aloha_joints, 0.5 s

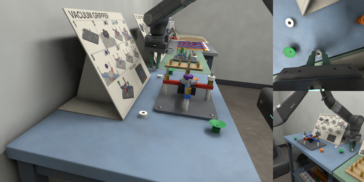R joints 17 57 65 0 57 -97, 628 -247 24, 1 0 -100, 98 -18 1, 22. Torso joints 469. Camera 426 703 257, 27 -89 -36, -95 -31 5
[0.305, 1.000, 1.134, 0.000, 0.999, -1.692, 0.20, 0.469]

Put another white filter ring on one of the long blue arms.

[0.215, 0.780, 1.389, 0.001, 0.971, -1.483, 0.12, 0.469]
